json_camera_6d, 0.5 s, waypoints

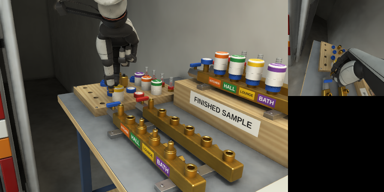R -97 -46 745, -2 94 35, -1 -35 94, 0, tips 21 56 176, 33 79 178, 8 75 177, -14 61 80, -31 59 72. Base. Camera 1202, 2 -94 -34
{"arm": {"position": [-0.097, -0.046, 0.745], "rotation": [-1.000, -0.013, -0.014, -0.008, -0.348, 0.937], "gripper": 0.000, "thumb": [0.021, 0.056, 0.176], "index": [0.033, 0.079, 0.178], "middle": [0.008, 0.075, 0.177], "ring": [-0.014, 0.061, 0.080], "little": [-0.031, 0.059, 0.072]}, "base": [0.000, 0.000, 0.000]}

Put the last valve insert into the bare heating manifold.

{"arm": {"position": [-0.041, -0.005, 0.656], "rotation": [-1.000, -0.019, -0.016, -0.008, -0.344, 0.939], "gripper": 0.000, "thumb": [0.023, 0.066, 0.173], "index": [0.032, 0.071, 0.175], "middle": [0.008, 0.073, 0.176], "ring": [-0.014, 0.062, 0.079], "little": [-0.031, 0.059, 0.073]}, "base": [0.000, 0.000, 0.000]}
